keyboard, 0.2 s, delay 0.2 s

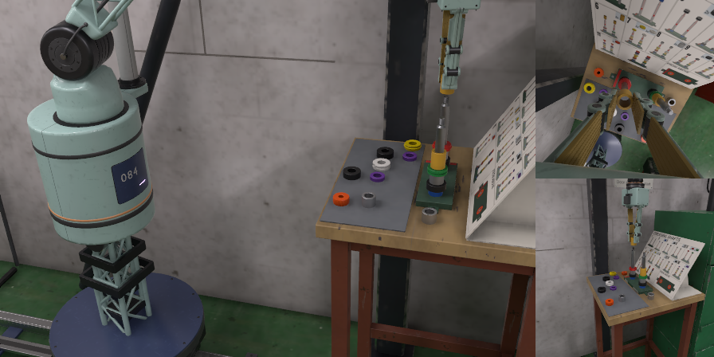R 381 536 1382, -1 100 0, -6 0 -100, 30. Base. Camera 1653, -3 49 87, 100 5 0

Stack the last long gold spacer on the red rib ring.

> f17 x5
